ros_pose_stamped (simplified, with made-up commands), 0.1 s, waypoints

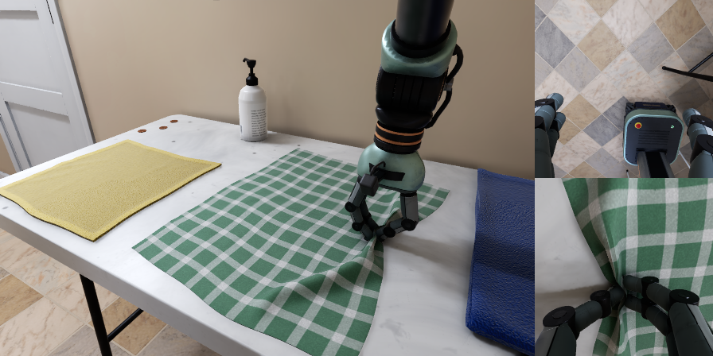R 196 -694 754, 4 3 -100, 78 62 5, 0, tips 0 -9 142, 12 7 144, -12 7 144. L 544 238 808, 0 0 -100, 0 -100 0, 126, tips 0 75 145, 12 -74 147, -12 -74 147. Camera -177 -426 1078, 86 -22 -47, -25 -97 -2
right_pose: {position: {x: 0.1958, y: -0.6943, z: 0.7539}, orientation: {x: 0.433, y: 0.901, z: 0.021, w: 0.013}}
right_gripper: {position: 0.0000}
right_thumb: {thumb_x: 0.0000, thumb_y: -0.0085, thumb_z: 0.1420}
right_index: {index_x: 0.0115, index_y: 0.0071, index_z: 0.1437}
right_middle: {middle_x: -0.0115, middle_y: 0.0066, middle_z: 0.1438}
left_pose: {position: {x: 0.5438, y: 0.2379, z: 0.8078}, orientation: {x: -1.000, y: 0.000, z: 0.001, w: 0.000}}
left_gripper: {position: 0.1261}
left_thumb: {thumb_x: 0.0000, thumb_y: 0.0752, thumb_z: 0.1454}
left_index: {index_x: 0.0115, index_y: -0.0741, index_z: 0.1465}
left_middle: {middle_x: -0.0115, middle_y: -0.0741, middle_z: 0.1465}

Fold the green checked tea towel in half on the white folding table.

right_pose: {position: {x: 0.2048, y: -0.6861, z: 0.7700}, orientation: {x: 0.433, y: 0.900, z: 0.028, w: -0.031}}
right_thumb: {thumb_x: 0.0000, thumb_y: -0.0043, thumb_z: 0.1412}
right_index: {index_x: 0.0115, index_y: 0.0045, index_z: 0.1433}
right_middle: {middle_x: -0.0115, middle_y: 0.0046, middle_z: 0.1436}
left_pose: {position: {x: 0.5446, y: 0.2363, z: 0.8077}, orientation: {x: -1.000, y: 0.000, z: 0.000, w: 0.001}}
